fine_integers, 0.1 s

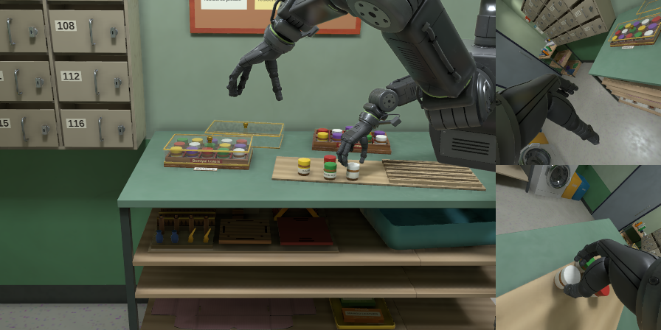R 397 -243 65, 0 0 -100, 60 80 0, 46, tips 12 10 105, 20 69 105, 5 69 106, -8 34 55, -17 32 50. L 462 236 349, 0 0 -100, -100 0 0, 81, tips 13 10 103, 18 -89 104, 3 -90 105, -11 -90 102, -24 -88 86. Base. Camera -62 1192 581, 47 -82 -34, -87 -50 1
39705,-24338,6548,9945,29760,34,4650,1243,984,10453,2027,6904,10544,497,6882,10570,-804,3364,5535,-1744,3242,4982,46207,23590,34920,22204,-22204,-21,8060,1261,1035,10330,1775,-8905,10425,336,-8954,10525,-1056,-9012,10210,-2366,-8788,8574,0,0,0

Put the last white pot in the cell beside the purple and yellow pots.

39667,-24356,5228,9938,29764,30,3659,1243,1480,10453,2027,6406,10544,497,6285,10570,-807,3369,5534,-1721,3236,4986,46220,23575,34919,22205,-22204,-26,8060,1260,1034,10330,1775,-8905,10425,336,-8954,10525,-1056,-9012,10210,-2367,-8788,8574,1,0,0
